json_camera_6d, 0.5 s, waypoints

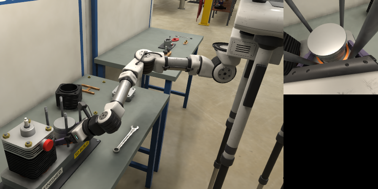R -298 155 940, -83 27 49, 35 -42 84, 106. Base. Camera 695, 8 -87 -48
{"arm": {"position": [-0.298, 0.155, 0.940], "rotation": [-0.430, -0.867, -0.251, 0.353, -0.418, 0.837], "gripper": 0.106}, "base": [0.000, 0.000, 0.000]}

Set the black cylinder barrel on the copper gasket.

{"arm": {"position": [-0.290, 0.153, 0.935], "rotation": [-0.430, -0.867, -0.251, 0.353, -0.417, 0.837], "gripper": 0.110}, "base": [0.000, 0.000, 0.000]}
